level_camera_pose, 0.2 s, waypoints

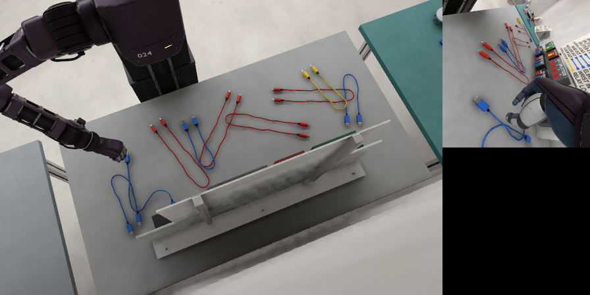R -374 1111 319, 3 96 -29, 99 0 12, 8, tips 12 25 104, 13 54 105, 5 36 62, -8 34 56, -18 33 50. Base. Camera 2058, -2 95 30, 100 2 0
R406778330503596471599500512008t500500500i500500500m500500500r500500500l500500500 B500500500

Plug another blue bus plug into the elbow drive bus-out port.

R407780325511584447598500520008i500501500
